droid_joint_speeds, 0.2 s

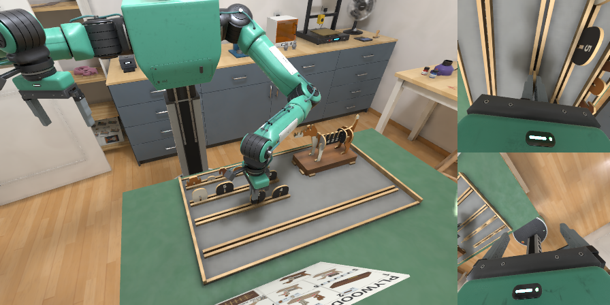R joints 99 74 -82 127 -78 101 -103, 427 -349 390, -1 0 -100, -39 -92 0, 110. L joints 51 28 -67 92 55 -92 -33, 580 120 72, 1 0 -100, -100 0 -1, 5. Torso joints 761. Base. Camera 1040 -106 687, -74 23 -64, 32 95 -3

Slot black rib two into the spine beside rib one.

[0.00, 0.00, 0.00, 0.00, 0.01, 0.01, 0.00, 0.00, 0.21, 0.17, 0.10, 0.27, 0.24, -0.25, 0.22, 1.00, -0.003, 0.000, 0.000, 0.00]
